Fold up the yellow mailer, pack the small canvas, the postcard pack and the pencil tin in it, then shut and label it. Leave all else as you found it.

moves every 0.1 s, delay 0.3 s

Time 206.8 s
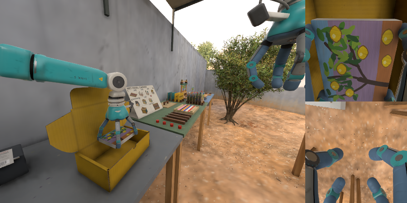C512 R564500302500600501561499580050t500468623i531500623m500532623r468500623e628466273 L465557348498600501595501533126t500571623i569500624m500429623r431500624e417489296 E500512

L500522499t500491503i485505504m498515504r518507504
L500516499t500493502i489503503m498511503r513503503
L500509499t500498500i496501501m500504501r504502501
Lt500501500i501500500m500499500r499500500
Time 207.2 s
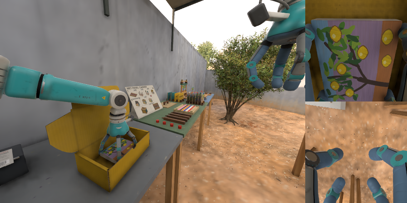C512 R564500302500600501561499580050t500468623i531500623m500532623r468500623e628466273 L465571348497600501595502533126t500571623i569500624m500429623r431500624e420496295 E500512

Lt500502500i502500500m500498500r498500500
Lt500503500i503500500m500497499r497500500
Lt500503499i503500499m500497499r497500499
Lt500506497i506500497m500494497r494500497
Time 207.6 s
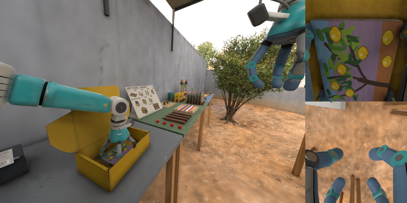C512 R564500302500600501561499580050t500468623i531500623m500532623r468500623e628466273 L465576348497600502595502533126t500572622i570500623m500428623r429500623e422499295 E500512

Lt500504497i506500496m500494496
Lt500502498i504500497m500497498
Li501500499r499500499
Lm500501500
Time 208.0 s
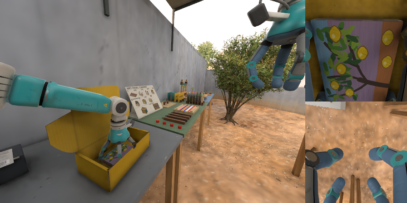C512 R564500302500600501561499580050t500468623i531500623m500532623r468500623e628466273 L465576348497600502595502532126t500577621i575500622m500424621r425500622e422499295 E500512

hold
hold
hold
hold
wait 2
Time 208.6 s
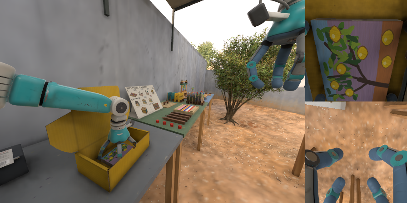C512 R564500302500600501561499580050t500468623i531500623m500532623r468500623e628466273 L465576348497600502595502533126t500579619i578500620m500422620r422500620e422499295 E500512

hold
L500497499
L500486499
L500474500
L500462500500500499500
L499455499499500498500t500505497i506500497m500494497r494500497
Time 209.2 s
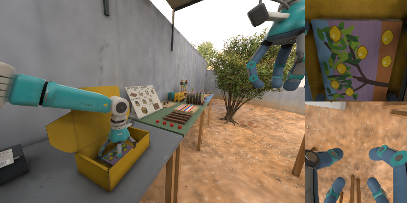C512 R564500302500600501561499580050t500468623i531500623m500532623r468500623e628466273 L465575348497600502595502533126t500579619i578500620m500422619r422500620e422498295 E500512

L499450496t500514491i514500491m500486491r486500491
L499448491499500499500t500521485i521500485m500479485r479500485
L499451476499501499500t500516488i517500487r483500487
L497457460
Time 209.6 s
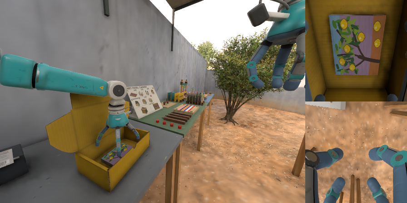C512 R564500302500600501561499580050t500468623i531500623m500532623r468500623e628466273 L465558348499600501595501533126t500581618i581500618m500419618r419500619e417490296 E500512

L494461451500502500500m500495496
L490461450500502500500
L483462453499502500500
L478465458499502500500e468477481
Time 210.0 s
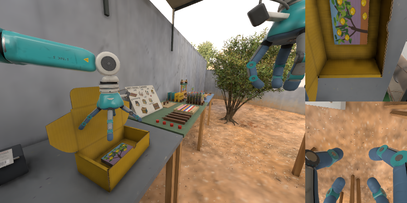C512 R564500302500600501561499580050t500468623i531500623m500532623r468500623e628466273 L463536332500600501595500531126t500600604i599500605m500402606r400500605e403476293 E500512

L485479474e480485487
L495493491
hold
hold
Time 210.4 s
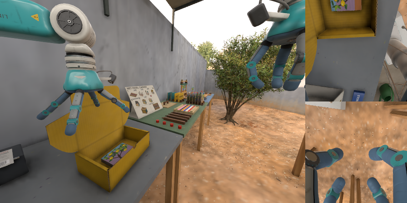C512 R564500302500600501561499580050t500468623i531500623m500532623r468500623e628466273 L456523316500600501596500528126t500600604i599500605m500399604r400500604e392468287 E500512

hold
L500498499
L490491492
L473478480500501500500
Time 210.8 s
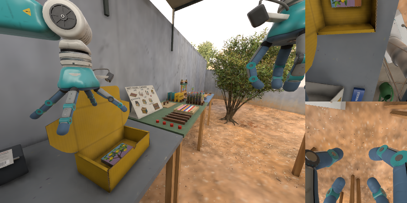C512 R564500302500600501561499580050t500468623i531500623m500532623r468500623e628466273 L456523315500600500596500528126t500600604i599500605m500399604r400500604e390467286 E500512

L459469471500502500500
L453467469500502500500
L452469473500502500500
L449471478500502500500
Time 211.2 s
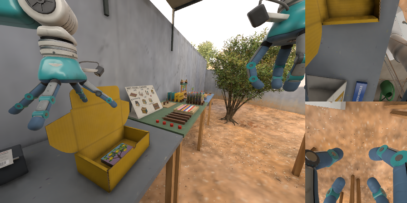C512 R564500302500600501561499580050t500468623i531500623m500532623r468500623e628466273 L448517310500600500596500527126t500600604i599500605m500399604r400500604e385465281 E500512

L445475483500502501500
L442479489499502501500
L440484496499502500500
L439489502499502500500
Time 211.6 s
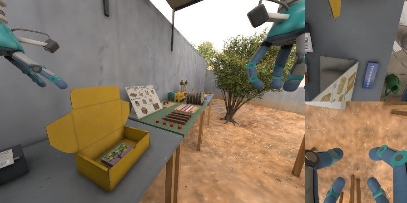C512 R564500302500600501561499580050t500468623i531500623m500532623r468500623e628466273 L426504299501600501597499524126t500600604i599500605m500399604r400500604e368457261 E500512

L439494505500502501500
L438498505500502501500
L438503503500502501500
L438508501500503500500
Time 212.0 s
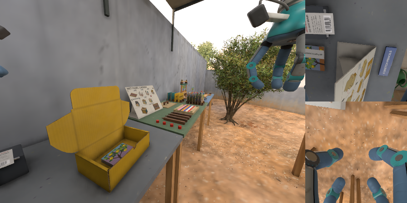C512 R564500302500600501561499580050t500468623i531500623m500532623r468500623e628466273 L396498298501600500598499521126t500600604i599500605m500399604r400500604e359454237 E500512

L440513499
L441518497500502501500
L443522495500502501500
L444525494500502500500
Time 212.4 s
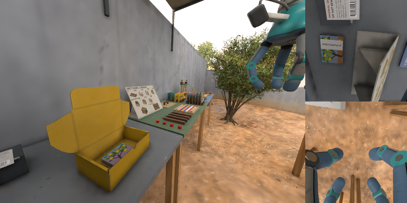C512 R564500302500600501561499580050t500468623i531500623m500532623r468500623e628466273 L372501299501600500598499518126t500600604i599500605m500399604r400500604e357454229 E500512

L449531494500503500500
L458541492500503501500
L470550491500502501500
L481556490501502500500
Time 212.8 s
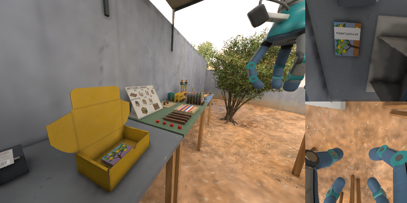C512 R564500302500600501561499580050t500468623i531500623m500532623r468500623e628466273 L347512297501600500599499515126t500600604i599500605m500399604r400500604e357455225 E500512

L489558491501502500500
L494557491500502500500e498514512
L497554493500502500500e499514515
L499549497e499518515
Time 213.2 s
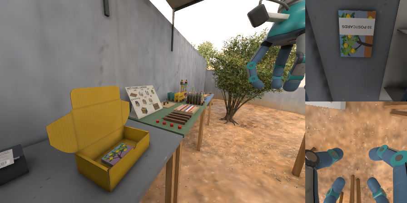C512 R564500302500600501561499580050t500468623i531500623m500532623r468500623e628466273 L335535293500600500599500512126t500600604i599500605m500399604r400500604e356459227 E500512

L499543498500501500500
L500534498500501500500
L500520499
L501508499
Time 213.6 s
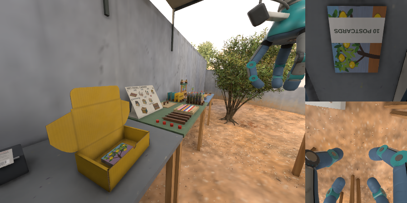C512 R564500302500600501561499580050t500468623i531500623m500532623r468500623e628466273 L333558291501600500600499510126t500600604i600500605m500399604r400500604e355465233 E500512

hold
hold
hold
L500507500
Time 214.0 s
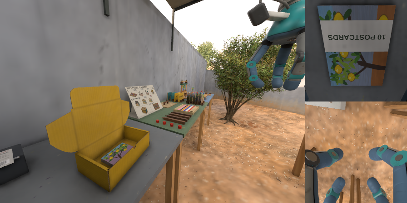C512 R564500302500600501561499580050t500468623i531500623m500532623r468500623e628466273 L333566291500600500600500509126t500600604i600500605m500399604r400500604e355471236 E500512

L500515500t500496503i497500503m500502501r502500502
L501520500m500502502r503500503
L500520500m500504503r503500503
L501518499t500501499i500500499m500501501r499500499
L500514499t500499501i497500502m500505504r502500501
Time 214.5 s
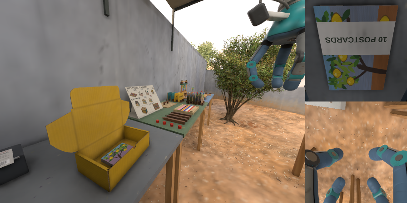C512 R564500302500600501561499580050t500468623i531500623m500532623r468500623e628466273 L333570291500600500600500509126t500599605i599500605m500400605r400500605e355473238 E500512

L500507499t500498501i499500501r500500499
Lt500489508i491500506m500512508r509500506
Lt500490508i488500509m500512508r512500509
Lt500492506i489500507m500511507r513500509
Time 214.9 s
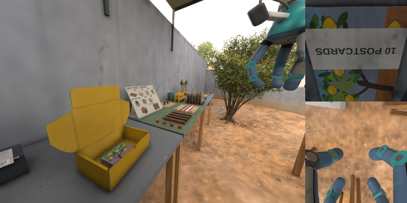C512 R564500302500600501561499580050t500468623i531500623m500532623r468500623e628466273 L333578291500600500600500509126t500597606i596500608m500403607r402500607e356478240 E500512

Lt500488508i491500506m500510507r511500507
Lt500487508i489500507m500512508r510500506
Lt500491506i493500504m500502501r503500501
Lt500498500i491500504m500509503r508500504
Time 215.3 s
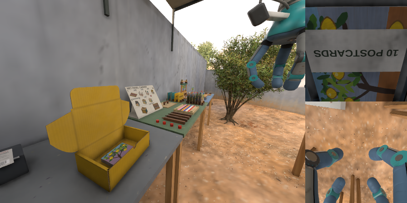C512 R564500302500600501561499580050t500468623i531500623m500532623r468500623e628466273 L333579291500600500600500509126t500587615i586500615m500415616r413500615e356479240 E500512

Lt500494502i485500506m500516506r514500506
Lt500491503i481500507m500520507r519500507
Lr519500508
Lt500491504
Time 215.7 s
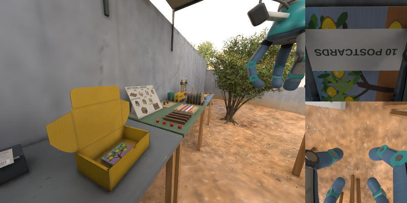C512 R564500302500600501561499580050t500468623i531500623m500532623r468500623e628466273 L333578291500600500600500509126t500582618i583500617m500417617r417500617e356478240 E500512

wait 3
L501499499
L500489499
L500475500
L500461500
L500452499
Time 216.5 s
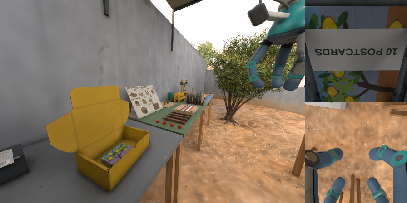C512 R564500302500600501561499580050t500468623i531500623m500532623r468500623e628466273 L333578291500600500600500509126t500581618i581500618m500420618r419500618e356478240 E500512

L500445500
L501442502
L502441504500499500500
L504441506500498500500
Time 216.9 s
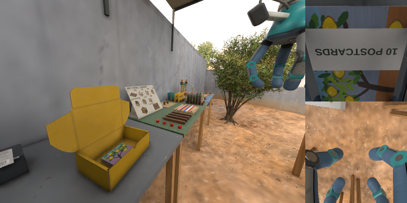C512 R564500302500600501561499580050t500468623i531500623m500532623r468500623e628466273 L333563291500600500600500509126t500581618i581500618m500420618r419500618e355469235 E500512

L507442507500498500500
L510443507500498500500
L519446508500498500500
L529451507500498500500
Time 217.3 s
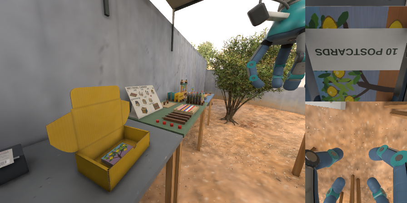C512 R564500302500600501561499580050t500468623i531500623m500532623r468500623e628466273 L335538292500600500599500510126t500581618i581500618m500420618r419500618e356460228 E500512

L539460506500498500500
L542469505500498500500
L528482503
hold
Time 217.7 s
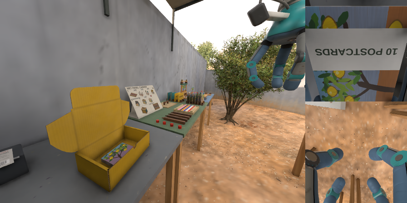C512 R564500302500600501561499580050t500468623i531500623m500532623r468500623e628466273 L343515296500600500599500513126t500581618i581500618m500420618r419500618e357455225 E500512

hold
hold
hold
hold
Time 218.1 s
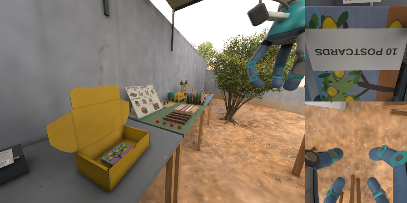C512 R564500302500600501561499580050t500468623i531500623m500532623r468500623e628466273 L355507297500600500599500515126t500581618i581500618m500420618r419500618e357454225 E500512

L500499499
hold
L501499499
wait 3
L523490501500499500500
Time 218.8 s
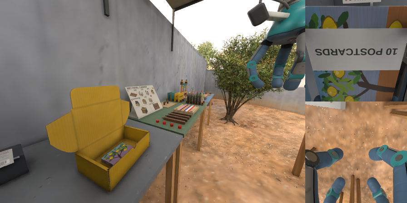C512 R564500302500600501561499580050t500468623i531500623m500532623r468500623e628466273 L355507298500600500599500515126t500581618i581500618m500420618r419500618e357454225 E500512

L546481503500498500500m499517507
L556479503
L557482501500498500500e502497514
L556487499500498500500i484501507m499517507r518501507
L557491497500498500500i484501506m499518506r518501507
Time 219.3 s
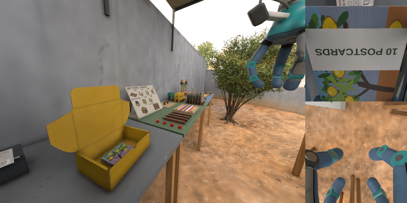C512 R564500302500600501561499580050t500468623i531500623m500532623r468500623e628466273 L365504298500600500599500516126t500581618i581500618m500420618r419500618e357454227 E500512

L558495495500498500500i484501506m499518506r518501507
L557498494500498499500i484501506m499517506r518501507
L557503495500498499500i485501506m499517506r518501507e509500531
L557507497500498499500i485501506m499517506r518501507
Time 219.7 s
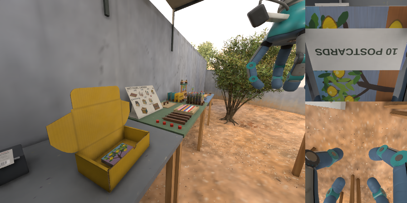C512 R564500302500600501561499580050t500468623i531500623m500532623r468500623e628466273 L390499298500600500598500519126t500581618i581500618m500420618r419500618e358454235 E500512

L555511502500498499500m499517507r518501507
L554516508501498499500m498517507r518501507
L551520515500498500500m498517507r518501507
L548523519500498500500t499492503i485501506m498518506r518501507
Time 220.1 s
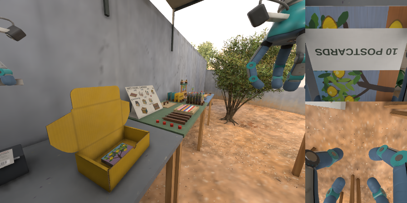C512 R564500302500600501561499580050t500468623i531500623m500532623r468500623e628466273 L415500297500600500598500521126t500581618i581500618m500420618r419500618e362454249 E500512

L545525523500498499500t499492503i485501506m498518506r518501507e533513542
L543527525501498499500t499492503i485501506m498517506r518501507
L540528527501498500500t499492504i485501507m498517507r518501507
L537530529500498500500t499492504i484501507m498517507r518501507
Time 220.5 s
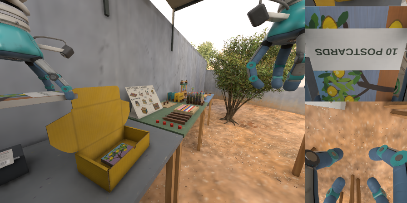C512 R564500302500600501561499580050t500468623i531500623m500532623r468500623e628466273 L438509303500600500597500524126t500581618i581500618m500420618r419500618e374459270 E500512

L531532533500498499500t499492504i484501507m498517507r518501507
L524534536501498499500t499492503i484501506m498517506r518501507
L516536538501498500500t499492503i484501506m498517506r518501507
L510537540t499492503i484501506m498517506r518501507
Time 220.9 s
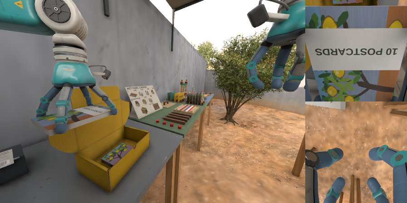C512 R564500302500600501561499580050t500468623i531500623m500532623r468500623e628466273 L456523316500600499596501528126t500581618i581500618m500420618r419500618e391467286 E500512

L505536540501498500500t499492504i485501506m498517506r518501507
L502534538t499492504i485501506m498517506r518501507
L501526531501499499500t499492504i485501506m498517506r518501507
L500518521t499492504i485501506m498517507r518501507
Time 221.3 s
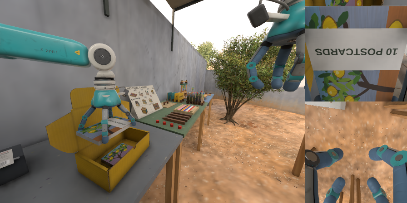C512 R564500302500600501561499580050t500468623i531500623m500532623r468500623e628466273 L464539333500600499595500530126t500581618i581500618m500420618r419500618e405477294 E500512

L499508511t499492504i485501506m498517507r518501507
Lt499491504i485501506m498517507r518501507
Lt499491503i485501506m498517506r518501507
Lt499491503i485501506m498517506r518501507
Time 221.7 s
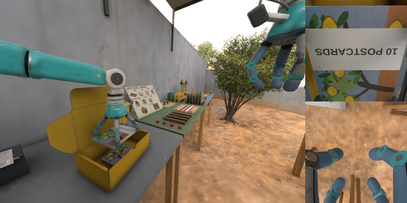C512 R564500302500600501561499580050t500468623i531500623m500532623r468500623e628466273 L465552347500600500595500532126t500581618i581500618m500420618r419500618e415485296 E500512

L500498499t499492503i485501506m498517506r518501507
Lt499492504i485501506m498517506r518501507
Lt499492504i485501506m498517506r518501507
L500497499t499492504i485501506m498517506r518501507
